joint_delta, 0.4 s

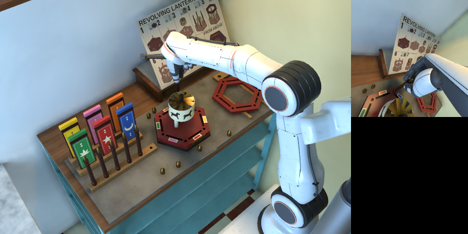R joints 0 14 99 -54 52 55, 694 -92 212, 3 -4 -100, 70 -71 5, 5, tips 22 54 176, 35 79 178, 8 81 178, -14 58 84, -29 54 78. Torso joints 483. Base. Camera -92 539 1129, 52 -41 -75, -64 -77 -2

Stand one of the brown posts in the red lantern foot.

R500503505497493510495t502520492i497489496m500491496r500500500l501500500 B500500500
